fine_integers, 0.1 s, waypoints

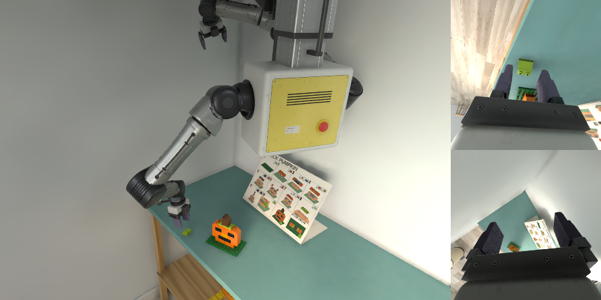R 548 118 806, 45 -27 -85, -2 -95 30, 94. L 229 359 61, -13 -12 -98, 66 -75 0, 46. Base. Camera -818 513 947, 85 -29 -44, -31 -95 2
54811,11817,80611,27628,757,6656,9400,22888,35902,6094,28700,10864,-2491,4587,0,0,0

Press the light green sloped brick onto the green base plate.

54795,11827,80536,27630,756,6656,9400,22892,35889,5275,28764,10844,-2464,4587,44,8,2
